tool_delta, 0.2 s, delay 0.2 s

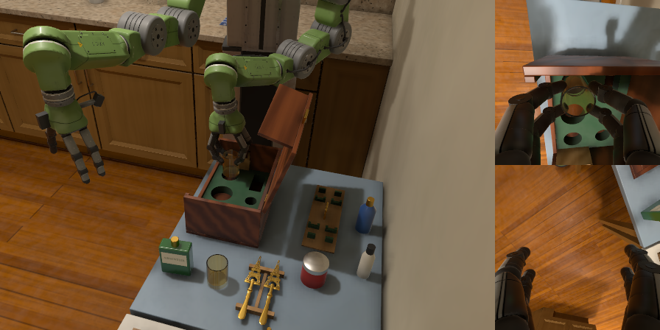R -366 569 749, 0 100 0, 72 0 -70, 126, tips 18 -74 147, 18 74 147, -18 74 147, -18 -74 147. L -23 688 937, 11 99 -3, 96 -11 -25, 28, tips 19 22 146, 18 -22 146, -18 -22 146, -18 22 146. Base. Camera 1570, 2 61 79, 100 -3 0

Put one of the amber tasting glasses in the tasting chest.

R500500500 L500498508500500500485t499486495i502522492m502520493r502479492 B500500500
